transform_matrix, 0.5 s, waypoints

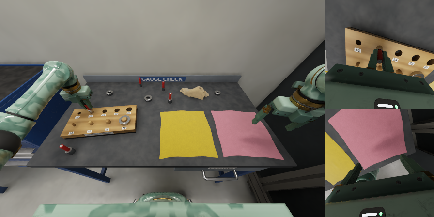R 379 -432 980, -1 -1 -100, -26 -97 1, 110. L 538 405 903, -1 0 -100, 16 -99 0, 14. Base. Head 0 50. Camera 152 0 1347, 64 0 -77, 0 -100 0
right matrix: 0.967 -0.255 -0.007 0.379 -0.255 -0.967 -0.008 -0.432 -0.005 0.010 -1.000 0.980; gripper: 0.110
left matrix: 0.987 0.161 -0.006 0.538 0.161 -0.987 -0.002 0.405 -0.006 0.001 -1.000 0.903; gripper: 0.014
base: 0.000 0.000 0.000
head: -0.001 0.871

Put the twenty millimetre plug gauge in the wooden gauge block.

right matrix: 0.968 -0.252 -0.003 0.380 -0.252 -0.968 0.001 -0.432 -0.003 0.000 -1.000 0.980
left matrix: 0.987 0.160 -0.003 0.538 0.160 -0.987 0.000 0.405 -0.003 0.000 -1.000 0.897; gripper: 0.000
base: 0.000 0.000 -0.001
head: -0.002 0.872
